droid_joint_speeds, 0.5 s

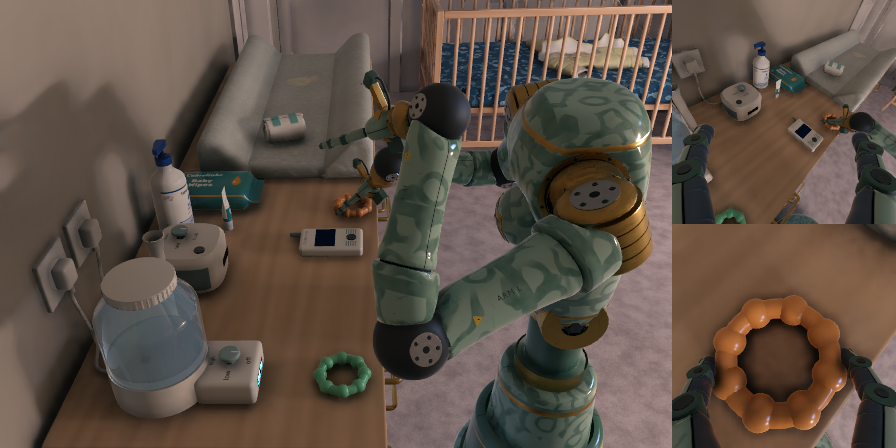R joints -6 43 4 120 11 -87 151, 343 -371 874, 41 -44 -80, -73 -69 0, 76, tips 0 -48 97, 0 39 98. L joints 71 28 -18 135 75 -96 127, 335 39 1240, 55 -71 -44, -75 -65 10, 83, tips 0 50 96, 0 -49 97. Torso joints 404. Camera 323 811 1602, 5 -83 -55, -100 -3 -3

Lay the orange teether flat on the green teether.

[0.03, 0.02, 0.04, 0.07, 0.05, -0.10, -0.02, 0.30, 0.000, 0.011, 0.003, 0.000, -0.005, -0.005, 0.00, 0.00, 0.00, 0.00, 0.00, 0.00, 0.00, 0.00, 0.000, 0.000, 0.000, 0.000, 0.000, 0.000, 0.000]
